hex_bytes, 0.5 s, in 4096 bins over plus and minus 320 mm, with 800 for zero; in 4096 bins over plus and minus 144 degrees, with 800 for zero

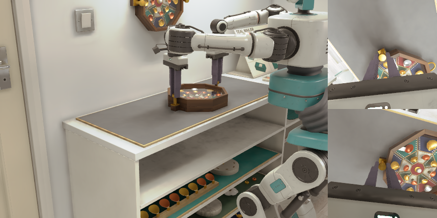R 248 467 1786, 0 100 0, -64 0 -77, 23. L 45 467 1576, 0 100 0, -48 0 88, 23. Base. Camera 550, 0 32 95, 100 1 0

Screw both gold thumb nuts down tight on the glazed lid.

7FC800802802802B77FF18068008018007FFB71FF0800800800
